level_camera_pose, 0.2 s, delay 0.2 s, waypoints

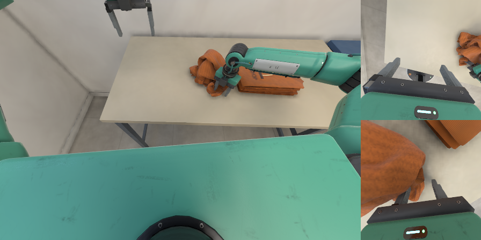R 226 523 444, 1 100 -1, 76 -1 -65, 58. L -164 250 496, 0 100 0, 100 0 8, 110. Base. Head -5 63. Camera 546, 0 89 45, 100 0 0
R557631361501600499576499435058 L459563374500600500600500508110 B500500500 E500500

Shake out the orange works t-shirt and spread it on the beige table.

R556633361501600499576499435058
